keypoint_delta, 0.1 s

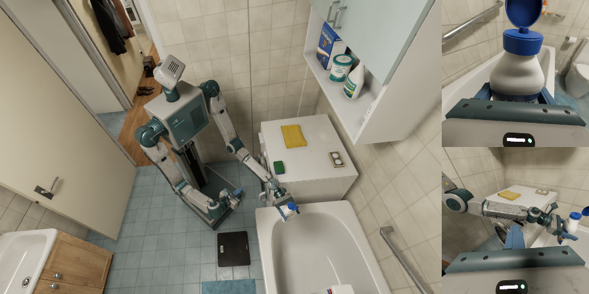R -41 1093 553, 65 34 68, 72 0 -69, 0. L 246 1281 460, 39 31 -87, -91 0 -41, 79. Camera 1305, -11 77 62, 99 14 0

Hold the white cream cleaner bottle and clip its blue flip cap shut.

R499499501497501503504501497 L459487532459501508452501464
